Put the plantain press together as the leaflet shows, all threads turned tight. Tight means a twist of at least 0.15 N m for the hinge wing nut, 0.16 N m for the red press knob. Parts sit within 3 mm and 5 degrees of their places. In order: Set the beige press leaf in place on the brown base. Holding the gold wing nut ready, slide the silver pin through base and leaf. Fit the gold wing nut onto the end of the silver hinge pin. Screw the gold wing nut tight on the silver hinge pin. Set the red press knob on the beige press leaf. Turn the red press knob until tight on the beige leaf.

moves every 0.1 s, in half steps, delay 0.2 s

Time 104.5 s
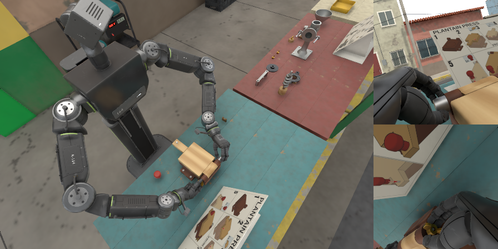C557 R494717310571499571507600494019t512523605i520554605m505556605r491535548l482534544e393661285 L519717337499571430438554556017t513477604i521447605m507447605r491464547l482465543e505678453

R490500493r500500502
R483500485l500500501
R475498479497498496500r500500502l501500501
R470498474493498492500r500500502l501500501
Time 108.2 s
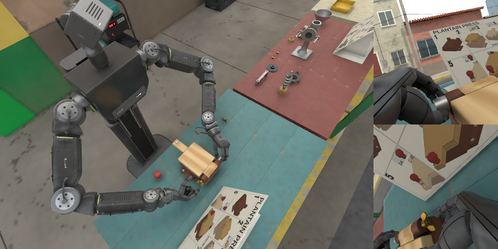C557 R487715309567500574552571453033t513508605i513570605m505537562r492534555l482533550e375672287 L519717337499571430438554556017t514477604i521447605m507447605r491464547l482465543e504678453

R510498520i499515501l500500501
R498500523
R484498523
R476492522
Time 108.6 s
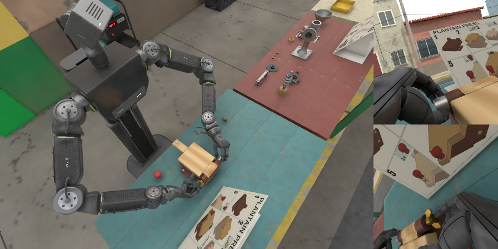C557 R490715312567500574552571453036t513506605i513573605m505537562r492534556l482533550e378671287 L519717337499571430438554556017t514477604i521447605m507447605r491464547l482465543e504678453

R475480519
R482472514
R490466506
R498464499i500497500
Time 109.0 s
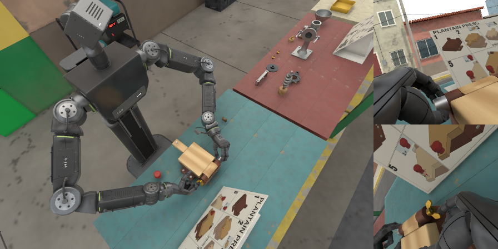C557 R487713315568500574552571452039t513505605i513576605m505537562r492534556l482533550e377667285 L519717337499571430438554556017t514476604i521447605m507447605r491464547l482465543e504678453

R507466490
R515474483i502495500
R522484477
R525500476i503497501
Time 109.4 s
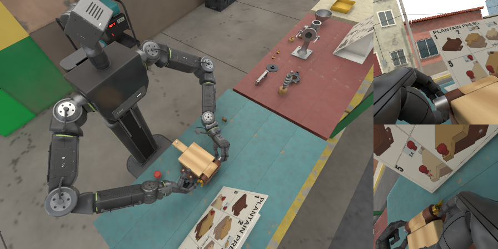C557 R487709315567500574552571453038t513505605i510575605m505537562r492534556l482533550e377663284 L519717337499571430438554556017t514476604i521446605m507447605r491464547l482465543e505678453

R523512480i502499501
R518522486i502501501
R508530493i501503500
R497534501i500504500
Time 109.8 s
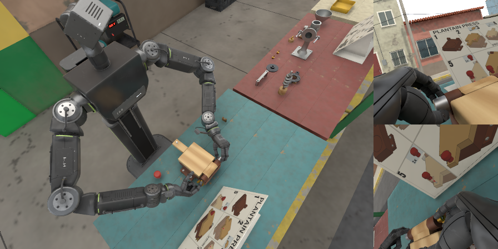C557 R491709311567500574552571453035t513505605i513569606m505537562r492534556l482533550e379664284 L519717337499571430438554556017t514476604i521446605m507447605r491464547l482465543e505678453

R488532507i500505499
R479524516i499505499
R474514521
R471502524i498504500
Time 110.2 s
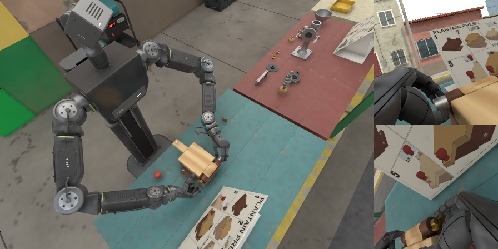C557 R491714311567500574553571452036t513505605i515571606m505537562r492534556l482533550e379670287 L519717337499571430438554557017t514476604i521446605m507447605r491464547l482465543e505678453

R473490523
R478476518i498499500
R485468513i498497500
R495464502i498495500
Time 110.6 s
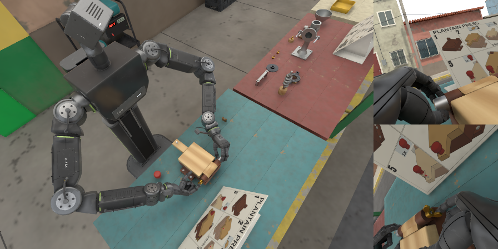C557 R487714315567500574552571452040t513505605i513579605m505537562r492534556l482533550e377669286 L519717337499571430438554557017t514476604i521446605m507447605r491464547l482465543e505678453

R503464495i499494500
R511470486i501493500
R519478480i502493501
R526488475i503494501
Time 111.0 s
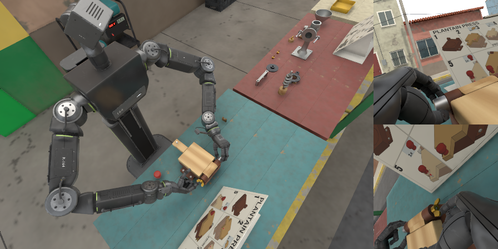C557 R487709315567500574552571453039t513505605i510576604m505537562r492534556l482533550e377663284 L519717337499571430438554557017t514476604i521446605m507447605r491464547l482465543e505678453

R524504478
R519518483
R512526488i502502500
R504532497i502504500
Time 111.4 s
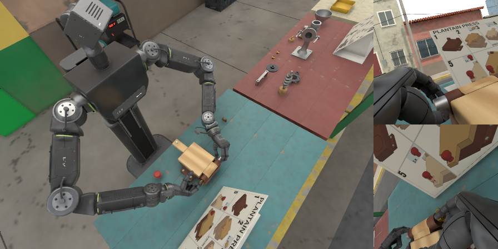C557 R490709311567500574552571453035t513505605i512568605m505537562r492534556l482533550e379665285 L519717337499571430438554556017t514476604i521446605m507447605r491464547l482465543e505678453

R493534505i501506500
R485530513i500506500
R478520518i499506500
R471508524
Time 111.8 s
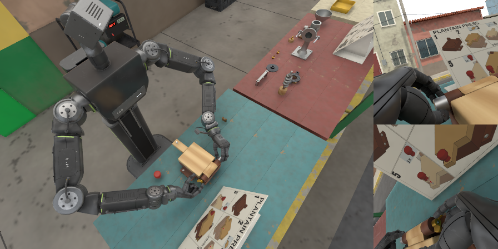C557 R491713311567500574552571453036t513505605i515570606m505537562r492534556l482533550e379669286 L519717337499571430438554557017t514476604i521446605m507447605r491464547l482465543e505678453

R471496524i498503500
R474482521
R481472515i498498500
R489466508i498496500
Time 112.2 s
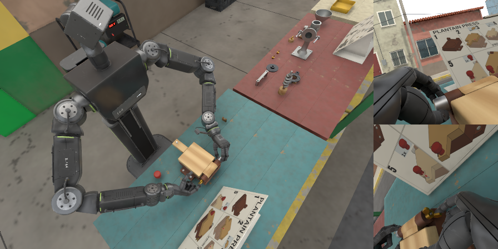C557 R488715314568500574552571452040t513505605i514578605m505537562r492534556l482533550e377670286 L519717337499571430438554557017t514476604i521446605m507447605r491464547l482465543e505678453

R498466499i499494500
R507468490i500493500 Lt506469486
R515474483i501492500
R522482477
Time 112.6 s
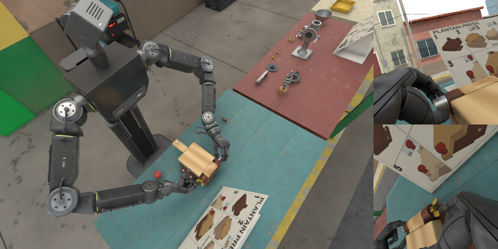C557 R487710315567500574552571453040t513505605i510577605m505537562r492534556l482533550e377663284 L519717337499571430438554557017t514476604i521446605m507447605r491464547l482465543e505678453

R525496476i502497501e517514506
R521510479i503499501e517526510
R516522485e514534513
R508530493i502503500e508538515
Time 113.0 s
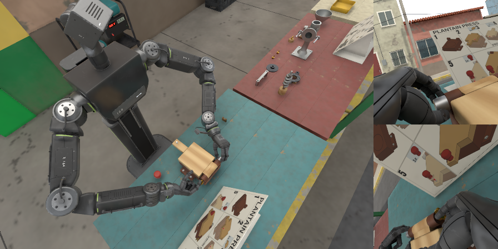C557 R490708312567500574552571453036t513505605i511569605m505537562r492534556l482533550e378663284 L519717338499571430438554557017t515476604i521446605m507447605r491464547l482465543e505678453

R501532498i501505500e504534515
Ri500506500e504524511
R496512500
Ri499505499
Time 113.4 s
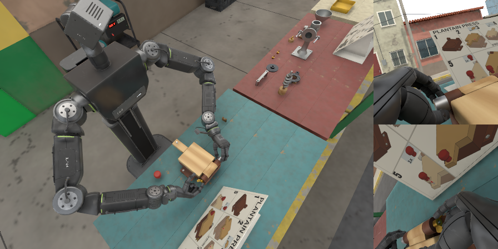C557 R492712311567500574552571453036t513505605i514570606m505537562r492534556l482533550e380668286 L519717338499571430438554557017t515476604i521446605m507447605r491464547l482465543e505678453

hold
Ri498504499
hold
R491504505i498503500
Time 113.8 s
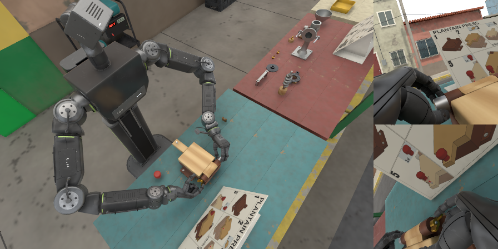C557 R491713311567500574552571453038t513505605i514574605m505537562r492534556l482533550e380670287 L519717338499571430438554557017t515476604i521446605m507447605r491464547l482465543e505678453

R486512511i498502500
R478512518
R473506523
R472494522i499499500
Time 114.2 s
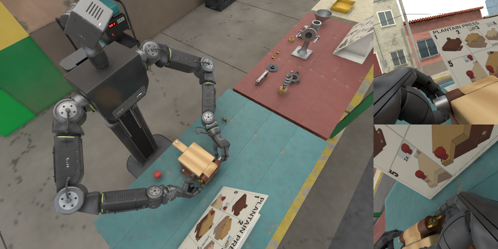C557 R490714312567500574552571453039t513505605i513576605m505537562r492534556l482533550e379670287 L519717338499571430438554557017t515476604i521446605m507447605r491464547l482465543e505678453

R475482519
R482474514i499497500
R488466507i499496500
R498466499i500495501
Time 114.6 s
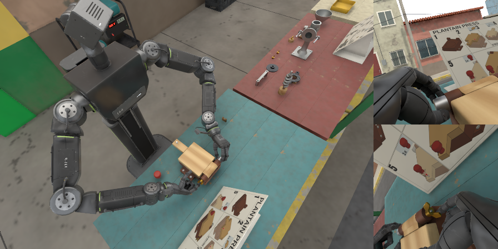C557 R487713315568500574552571452040t513505605i512578605m505537562r492534556l482533550e377667285 L519717337499571430438554557017t514476604i521446605m507447605r491464547l482465543e505678453

R506466492i501494501
R514474485i502493501
R519482478
R524496478i503496500
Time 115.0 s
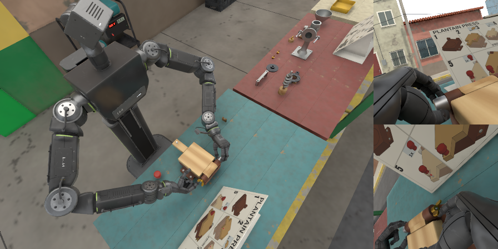C557 R487709315567500574552571453039t513505605i510576605m505537562r492534556l482533550e377663284 L519717338499571430438554557017t515476604i521446605m507447605r491464547l482465543e505678453

R522508477
R517520484
R510528489i502503500
R503526495i501505500 Lt504469486i497515495
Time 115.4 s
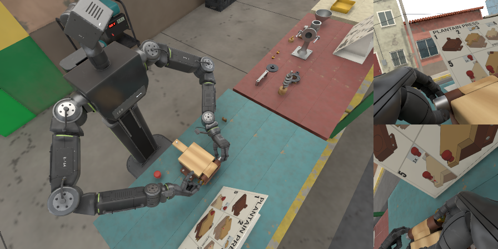C557 R490709311567500574552571453035t513505605i513568605m505537562r492534556l482533550e379664284 L519717338499571430438554557017t515476604i521446605m507447605r491464547l482465543e505678453

Ri500506500
Ri499507500
R497502501
Ri498505500
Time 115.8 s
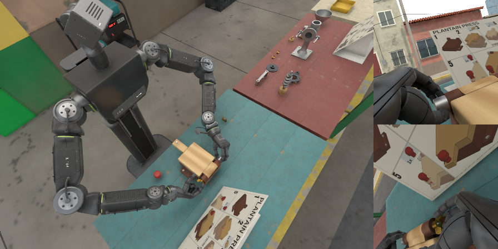C557 R492712310567500574552571453036t513505605i514570605m505537562r492534556l482533550e380669286 L519717338499571430438554557017t514476604i521446605m507447605r491464547l482465543e505678453

hold
R496502503
R494508504
R489514508i499502499
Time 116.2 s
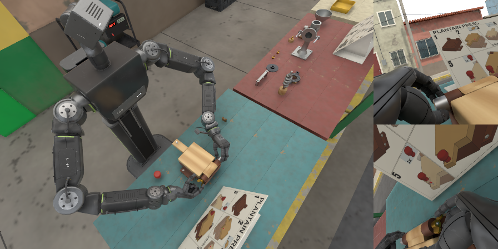C557 R492712310567500574552571453038t513505605i513574606m505537562r492534556l482533550e380669286 L519717338499571430438554557017t514476604i521446605m507447605r491464547l482465543e505678453

R486514511
R482512514
R480508515i498501499
R480504515
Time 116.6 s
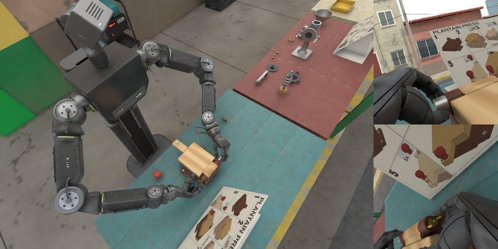C557 R491714312567500574552571452039t513505605i513575605m505537562r492534556l482533550e379670287 L519717337499571430438554557017t514476604i521446605m507447605r491464547l482465543e505678453

R482504514
Ri496497500
Ri496494501
Ri496492501
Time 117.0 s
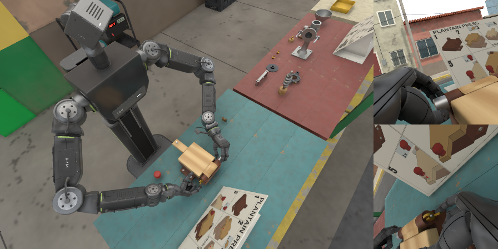C557 R489715313568500574553570452041t513505605i515579604m505537562r492534556l482533550e378670287 L519717337498571430438554557017t514476604i521446605m507447605r491464547l482465543e505678453

R492502503i496491501
Ri496490500
R503498495i495489500
R513494486i495488500
R514492485i495488500
R510492489i497490500
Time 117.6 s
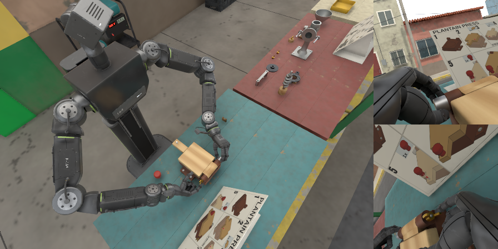C557 R489715313567500574553570452040t513505605i513577605m505537562r492534556l482533550e378670287 L519717338498571430438554557017t514476604i521446606m507447605r491464547l482465543e505678453

hold
hold
Ri500497500
Ri500498500
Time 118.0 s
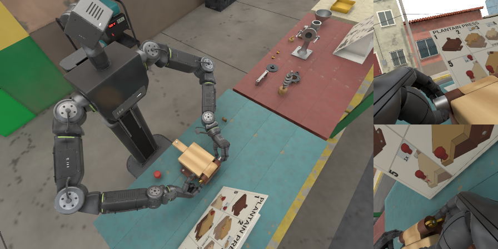C557 R491714311567500574552571453035t513505605i511569605m505537562r492534556l482533550e379670287 L519717338499571430438554557017t514476604i521446606m507447605r491464547l482465543e505678453

R496500500i500499500
R491504505i501501500
R487506509
R483506512i501502500
R481504515i500502500
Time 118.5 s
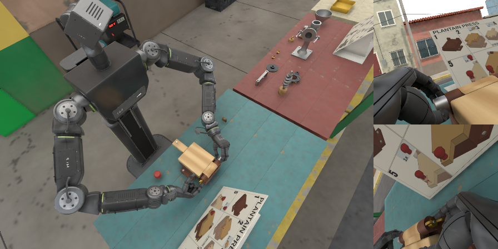C557 R491714311567500574552571453036t513505605i511570605m505537562r492534556l482533550e379670287 L519717338499571430438554557017t514476604i521446606m507447605r491464547l482465543e505678453

R479502516i499501500
R478500518i498500500
R478494518i497498500
R479494516i495495500
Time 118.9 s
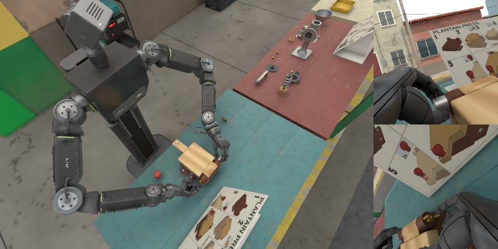C557 R489715313568500574553570452039t513505605i516576605m505537562r492534556l482533550e378670287 L519717337499571430438554557017t514476604i521446606m507447605r491464547l482465543e505678453

Ri494492500
Ri493487500
Ri493484501
Ri493482501
